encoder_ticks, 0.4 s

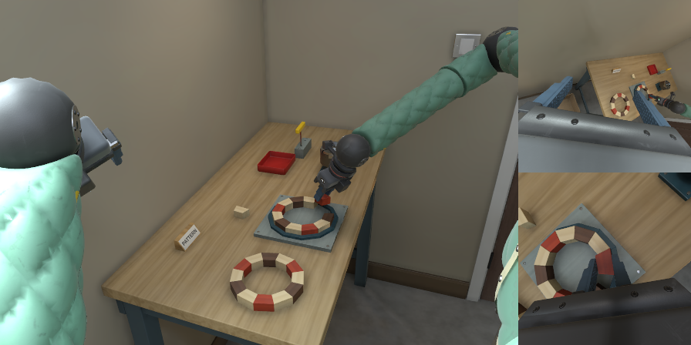R joints 71 75 -103 125 -146 65 91, 629 -437 889, 47 -18 -87, -37 -93 0, 27. L joints 38 42 -11 127 -113 90 32, 710 255 1271, 57 -49 -66, -39 -87 31, 110. Torso joints 789. Base. Camera 227 547 1539, 47 -75 -47, -86 -51 -5
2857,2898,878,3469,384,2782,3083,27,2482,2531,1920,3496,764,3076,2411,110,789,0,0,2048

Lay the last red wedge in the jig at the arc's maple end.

2857,2896,879,3468,385,2784,3083,0,2482,2531,1919,3495,764,3076,2411,110,789,0,0,2048
